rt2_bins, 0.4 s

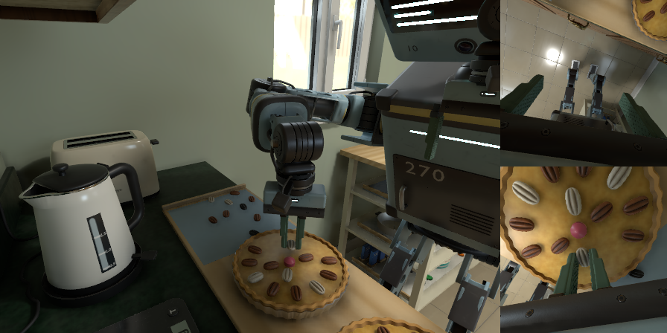R 520 -128 63, 0 -1 -100, 66 -75 1, 17. L 339 82 251, 0 0 -100, 0 -100 0, 110. Base. Camera 875 185 413, -58 -73 -37, -78 63 -1

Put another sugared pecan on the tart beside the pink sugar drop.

0 128 128 119 128 128 118 255 128 128 128 128 128 128 0 128 128 128
